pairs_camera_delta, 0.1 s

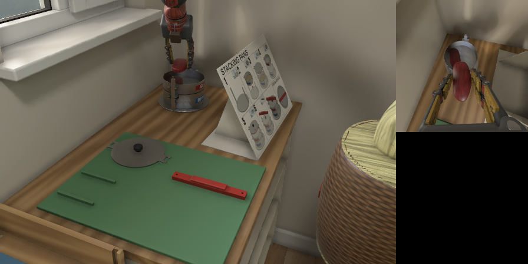R -59 -247 1219, 2 47 88, 99 8 -7, 50. Base. Camera 626, 2 -86 -51

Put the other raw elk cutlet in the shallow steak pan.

position x=+15 y=-27 z=+45 rotation rx=+0.2 ry=-2.1 rz=-1.0 grip=-5
